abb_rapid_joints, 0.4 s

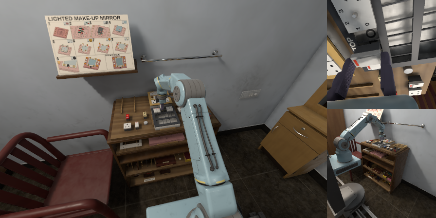R joints 0 50 10 67 -29 74 -102, 701 51 877, 0 1 -100, -100 -2 0, 44. Torso joints 439. Base. Head -11 40. Camera 24 169 1437, 76 -14 -64, -19 -98 0
MoveAbsJ [0.5,50.4,9.8,66.8,-28.8,74.4,-102.4], vmax, fine, tool0;
g_MoveTo 43.6;
Set_torso [438.9];
Set_base [0.0,0.0,0.0];
Set_head [-10.7,39.8];

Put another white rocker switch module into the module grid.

MoveAbsJ [0.5,51.6,9.8,67.7,-28.2,71.8,-101.2], vmax, fine, tool0;
g_MoveTo 34.8;
Set_head [-10.8,39.8];
